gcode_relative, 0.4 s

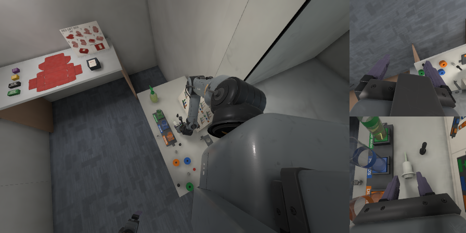R 204 -411 77, 39 -42 -82, -73 -68 0, 46. L 314 235 314, 0 0 -100, 0 -100 0, 94. Base. Head -80 66. Camera 170 -58 1072, 7 -40 -91, -98 -18 0

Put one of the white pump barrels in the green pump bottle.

T1 G91 G1 X-0.4 Y0.2 Z-6.0
